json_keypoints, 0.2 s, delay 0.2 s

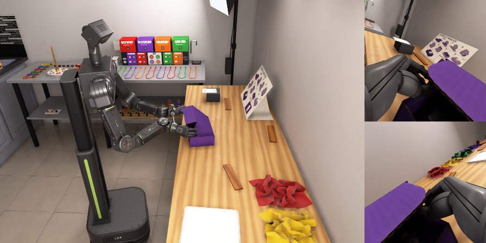R 574 -168 117, 91 22 -34, 27 -95 12, 0, tips 13 31 105, 20 45 106, 4 42 104, -10 42 101, -23 41 91. L 597 53 115, 85 -40 -34, -46 -88 -12, 0, tips 14 -32 104, 24 -46 106, 4 -42 104, -10 -39 101, -23 -41 92. Base. Camera 251 -1585 1037, 15 85 -51, 98 -19 -3
{"right": {"points": [463.8, -193.8, 157.8, 570.9, -158.1, 115.7, 576.3, -177.2, 118.2], "thumb": [13.3, 31.2, 104.6], "index": [20.2, 45.3, 106.5], "middle": [4.1, 41.5, 103.5], "ring": [-9.6, 42.0, 101.0], "little": [-23.4, 40.5, 91.3]}, "left": {"points": [495.3, 101.2, 155.9, 592.4, 44.0, 113.5, 601.7, 61.6, 115.8], "thumb": [14.2, -32.0, 104.3], "index": [24.0, -45.8, 105.8], "middle": [4.2, -42.0, 104.2], "ring": [-10.0, -39.0, 100.9], "little": [-23.1, -41.0, 91.6]}, "base": [0.0, 0.0, 0.000]}

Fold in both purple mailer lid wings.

{"right": {"points": [464.8, -193.1, 152.6, 571.2, -155.6, 110.4, 577.0, -174.6, 112.9], "thumb": [10.1, 48.0, 97.8], "index": [15.7, 27.7, 99.0], "middle": [4.1, 39.8, 102.5], "ring": [-9.5, 41.2, 100.2], "little": [-23.4, 41.0, 92.2]}, "left": {"points": [495.1, 99.9, 152.1, 591.5, 41.1, 110.2, 601.1, 58.5, 112.6], "thumb": [8.2, -50.0, 96.3], "index": [17.0, -31.8, 98.8], "middle": [4.2, -40.0, 103.2], "ring": [-10.0, -38.6, 100.7], "little": [-23.2, -41.1, 91.7]}, "base": [0.1, -0.1, 0.000]}
